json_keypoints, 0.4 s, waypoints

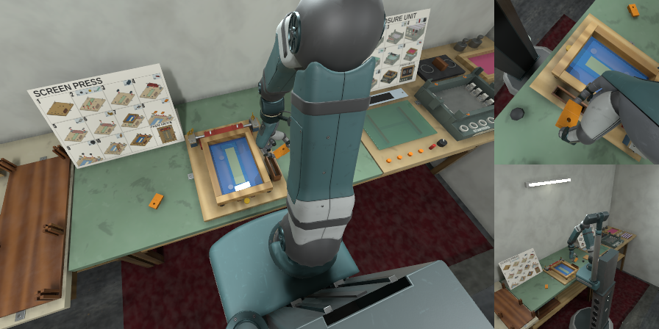R 371 -107 112, -24 -56 -79, 0 82 -58, 31, tips 14 15 124, 15 77 126, 6 44 66. Base. Camera 3 149 766, 47 -18 -87, -35 -94 0
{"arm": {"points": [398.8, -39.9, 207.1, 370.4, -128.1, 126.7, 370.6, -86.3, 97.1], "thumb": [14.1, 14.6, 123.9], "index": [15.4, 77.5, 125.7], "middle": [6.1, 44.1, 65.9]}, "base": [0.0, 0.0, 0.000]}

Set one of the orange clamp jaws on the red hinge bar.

{"arm": {"points": [442.3, 22.1, 206.3, 449.1, -55.1, 112.8, 429.1, -28.8, 96.8], "thumb": [13.8, 19.5, 124.0], "index": [15.3, 71.9, 124.7], "middle": [6.1, 44.1, 66.7]}, "base": [-1.1, 0.0, 0.001]}
